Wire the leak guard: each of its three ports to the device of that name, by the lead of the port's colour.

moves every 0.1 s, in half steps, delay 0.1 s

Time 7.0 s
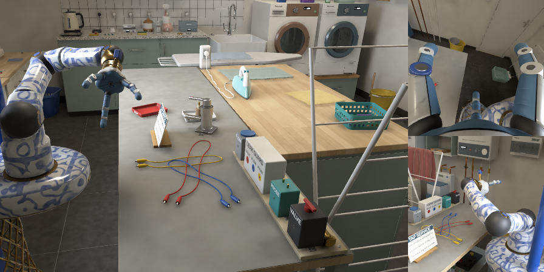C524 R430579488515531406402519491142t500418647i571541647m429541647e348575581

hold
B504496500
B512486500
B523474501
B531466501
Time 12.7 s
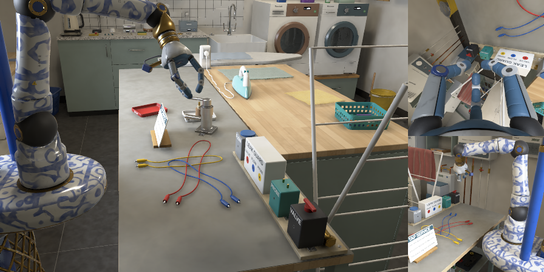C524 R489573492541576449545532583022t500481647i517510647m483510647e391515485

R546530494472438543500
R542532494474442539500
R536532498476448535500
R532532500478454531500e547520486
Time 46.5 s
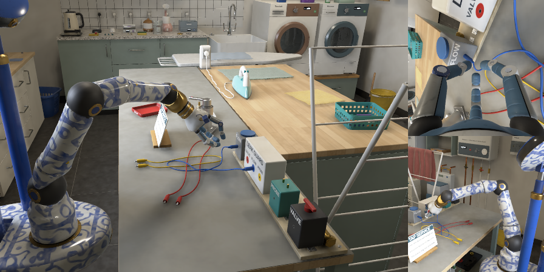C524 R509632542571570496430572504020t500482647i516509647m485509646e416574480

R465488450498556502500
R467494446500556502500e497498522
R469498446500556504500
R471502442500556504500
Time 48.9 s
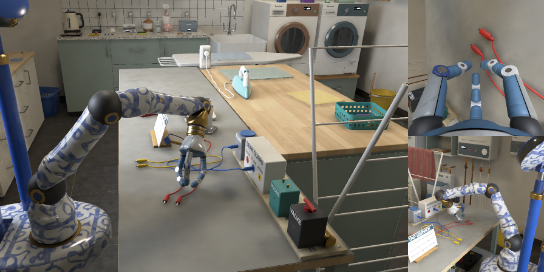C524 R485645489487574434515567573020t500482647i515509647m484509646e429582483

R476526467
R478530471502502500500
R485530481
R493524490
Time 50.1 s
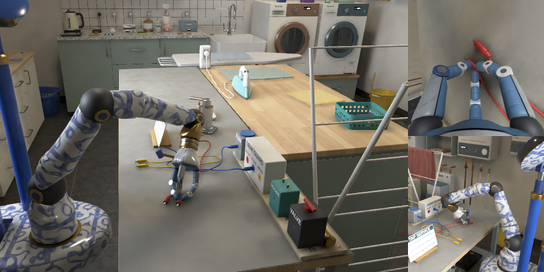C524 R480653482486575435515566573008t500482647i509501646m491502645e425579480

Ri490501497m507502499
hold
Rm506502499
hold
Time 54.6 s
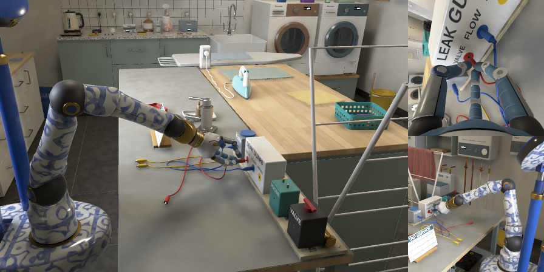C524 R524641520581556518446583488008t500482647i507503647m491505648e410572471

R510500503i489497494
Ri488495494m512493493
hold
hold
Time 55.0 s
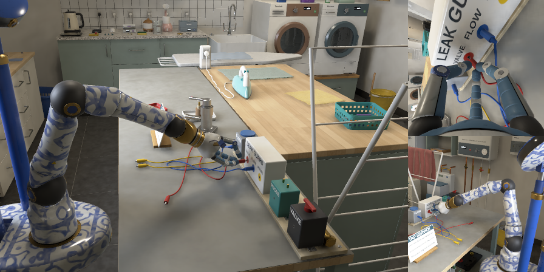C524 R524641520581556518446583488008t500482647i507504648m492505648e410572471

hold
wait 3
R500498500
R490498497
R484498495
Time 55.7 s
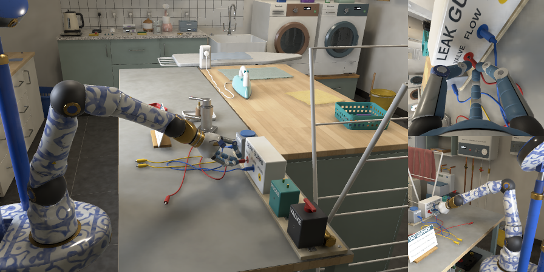C524 R524641520581556518446583488006t500482647i507502647m491503648e409571472

R480498493m511498495
R486498495i489499495m510499495
hold
hold
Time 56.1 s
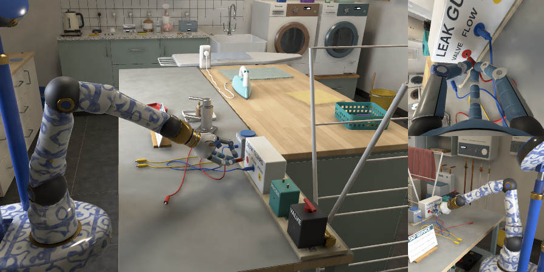C524 R521641519581555518446583488005t500482647i506501647m492501647e406570473

Ri489498494
Rm510500496
hold
hold
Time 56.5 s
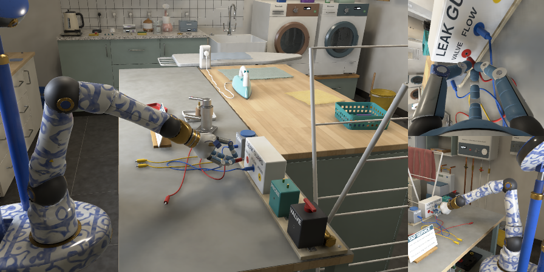C524 R521641519581555518446583488005t500482647i506501647m492501647e406570473

hold
hold
R506494498497502510500e508504492
R510488499495502520500
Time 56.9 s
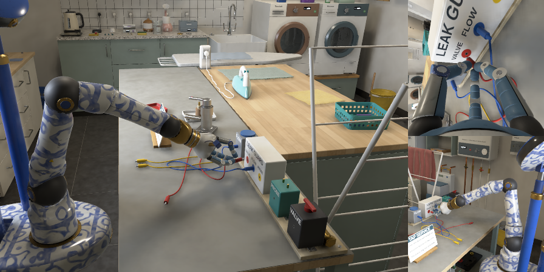C524 R521641519581556518445583488005t500482647i506500647m492501647e406570472

R512492501495498526500
R514496503495498526500
R512500505497498518500
R510502507
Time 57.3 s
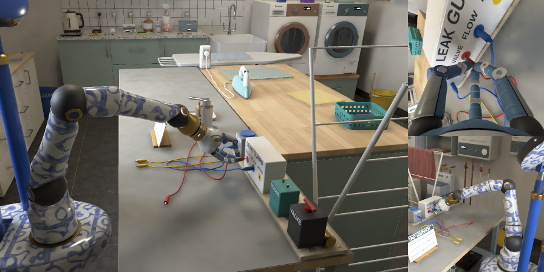C524 R523639519572568515433573486005t500482647i506500647m492502647e413575466

R510502505
R512502505
hold
Rm509494495
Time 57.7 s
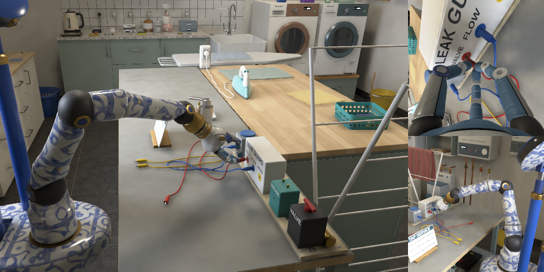C524 R525640520569571515431571485004t500482647i505500646m494505648e417577465

Rm508496496
hold
hold
R502500502
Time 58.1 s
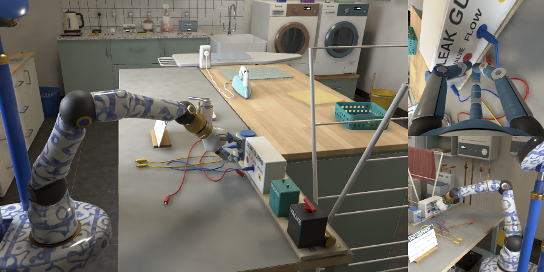C524 R525640521569570515431571485003t500482647i503498645m494504648e417577465

R504500502
R508500502
R514498503
R518496505m509497495
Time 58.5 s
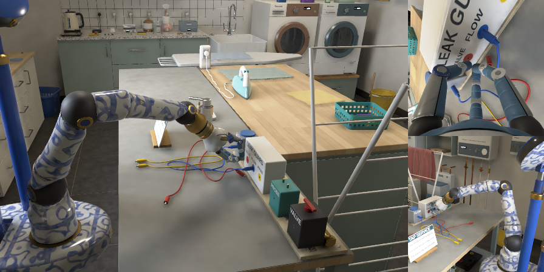C524 R526640521569570515431571485003t500482647i502498644m493504648e418577465

R518496505
R518498503
R516498503
R510498503
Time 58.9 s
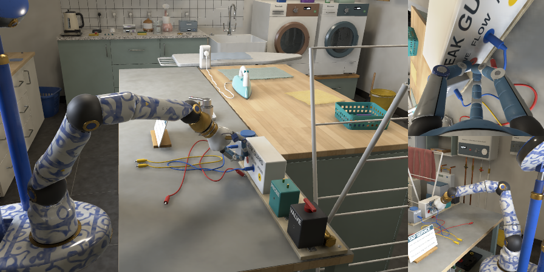C524 R530639522569571515431571485003t500483646i501497643m495506647e422580465

R508502502
hold
hold
R494504498t500497502i514511503m491502499
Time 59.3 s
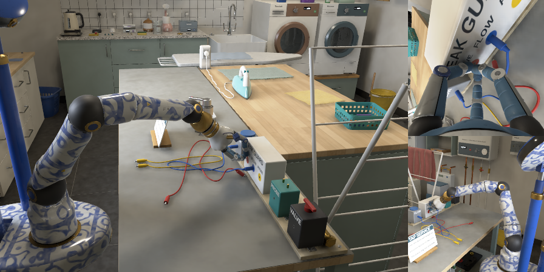C524 R531639522570570515431571485001t500486645i501498643m495507648e422580466

R482506495t500496502m490502499
R470502494t500497501
R462494494t500499500i507505502
R462486492
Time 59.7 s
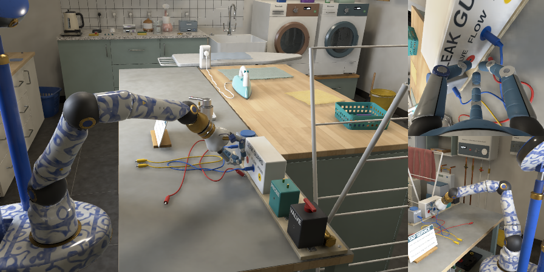C524 R526640521570570515431571485017t500482647i513508646m486509646e419578466

R468482494m499500500
R480486497
hold
hold
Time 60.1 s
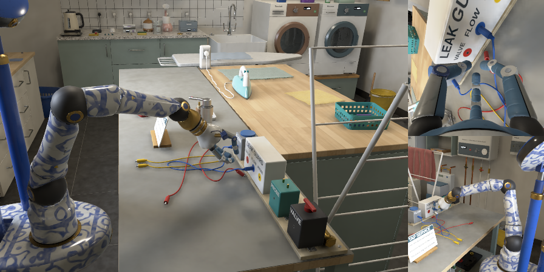C524 R521637520570570515431571485019t500482647i515509647m485509647e412574466

hold
R508508500500506504500
R514518501497514510500
R516524501497520514500
R514524501497524516500
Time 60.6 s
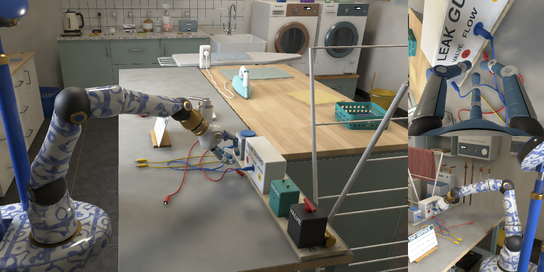C524 R522639520568573512428569488019t500482647i515509647m485509647e415575467

R512524501499528518500
R510524501499528520500
R510524501499528518500
R508526500501528518500
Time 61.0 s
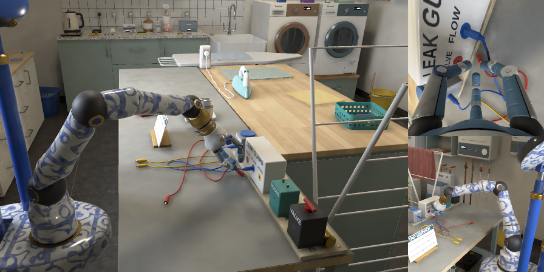C524 R525645520557582498418558503019t500482647i515509647m485509647e426581473

R506526502501522514500
R504524500501514510500
R502516500500508504500
hold
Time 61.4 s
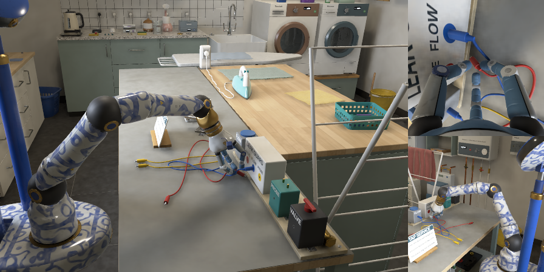C524 R526650520549587491415550516019t500482647i515508647m485509647e431584476

hold
hold
Ri486492495m514492495
hold
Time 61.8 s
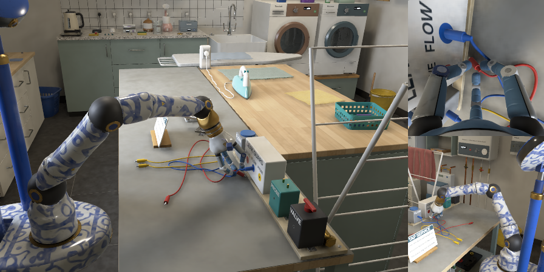C524 R526650520549587490415550516016t500482647i513507646m487508646e431584476

Ri488493495
Ri488494494m512494494
Ri485494492m516493492
Rt500502499
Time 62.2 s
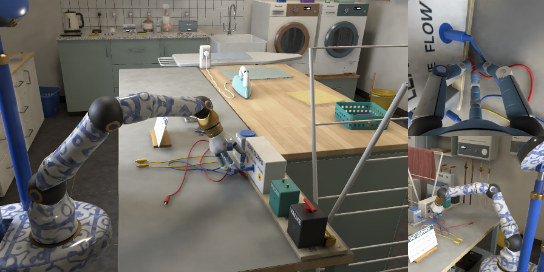C524 R526650520549586490415550516007t500480647i508502645m493502644e431584476

Rt500503499i485495492m515495492
hold
Ri484496491
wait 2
R498490500
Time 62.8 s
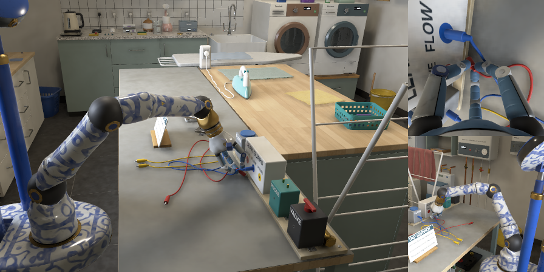C524 R526650520549586490415550516007t500480647i508501645m493501645e431584476

R494480500
R490476499500496496500
R488476499499490488500
R488476499497484480500
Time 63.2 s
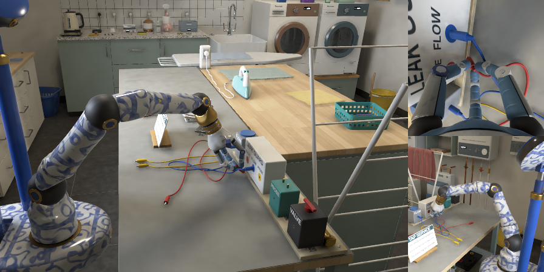C524 R525646520551585491416552515007t500480648i508501645m493501645e429583476

R486478499497480476500
R484480499499478476500
R482482497499478474500
R480484497499478474500
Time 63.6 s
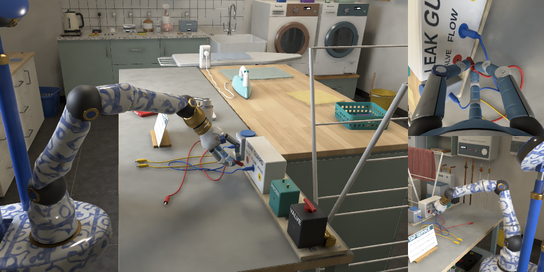C524 R522641520568574500426568501007t500480648i508501645m493501645e415574474

R480486497501478474500e438472503
R484492495503478474500
R490498495503478474500
R502506500503482480500
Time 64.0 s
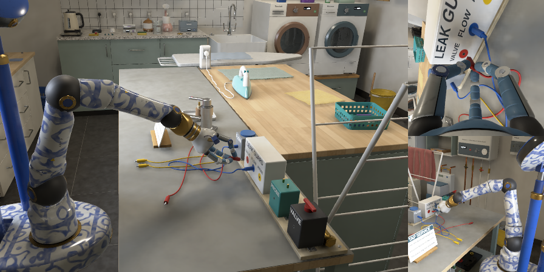C524 R519639519580559512441580491007t500480648i508501645m493501645e403569477

R512512505503488488500
R512510503502494494500
hold
hold
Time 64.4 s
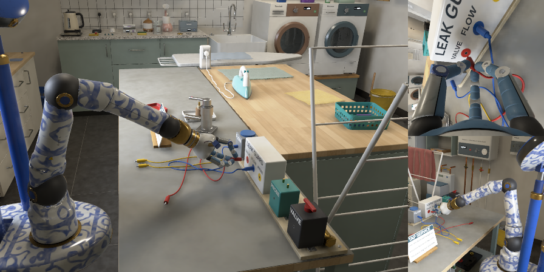C524 R520641520582555518447584489007t500480648i508501645m493501645e404569476

hold
R502508498501502490500
R504516498503502482500e528516463
R508516500505502476500e539526448
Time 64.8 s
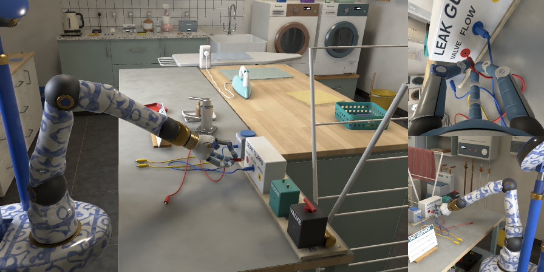C524 R521643519585550517451587490007t500480648i508501645m493501645e407570473

R510510503505502476500e543530448
R506504502505500484500
R502502502
R500500500500500498500
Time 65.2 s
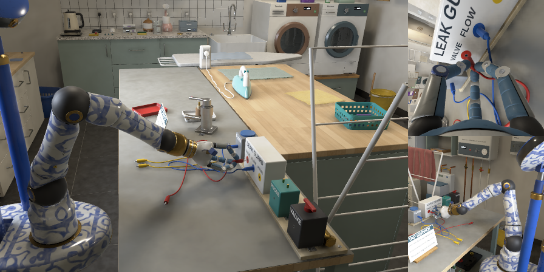C524 R522644520590539518461592493007t500480648i508501645m493501645e413575466

hold
R500500500
hold
R504498502
R508498502
